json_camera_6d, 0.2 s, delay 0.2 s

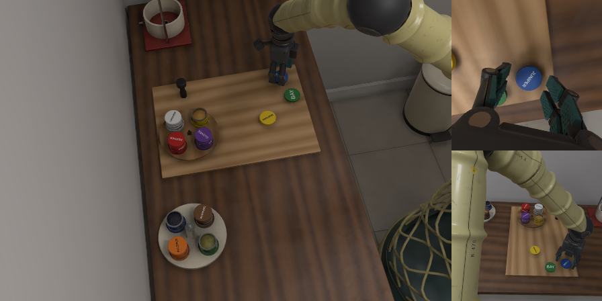R 175 -252 1620, 5 50 86, 34 -82 45, 64. Base. Camera 1341, -5 -50 -87
{"arm": {"position": [0.175, -0.252, 1.620], "rotation": [-0.937, -0.273, 0.217, 0.345, -0.822, 0.454], "gripper": 0.064}, "base": [0.000, 0.000, 0.000]}

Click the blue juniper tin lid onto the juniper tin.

{"arm": {"position": [0.176, -0.252, 1.620], "rotation": [-0.937, -0.275, 0.215, 0.344, -0.825, 0.447], "gripper": 0.064}, "base": [0.000, 0.000, 0.000]}
